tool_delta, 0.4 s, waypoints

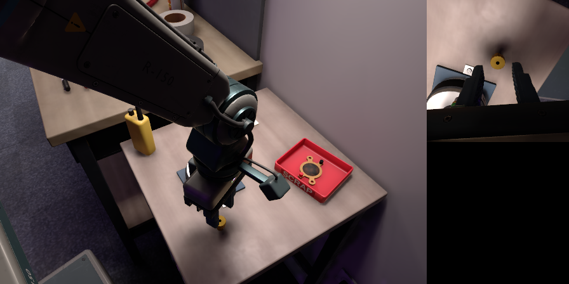R 0 447 268, 0 100 0, -57 0 -82, 34. Base. Camera 511, -2 73 69, 100 2 0

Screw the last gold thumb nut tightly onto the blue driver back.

R499500532500500501500
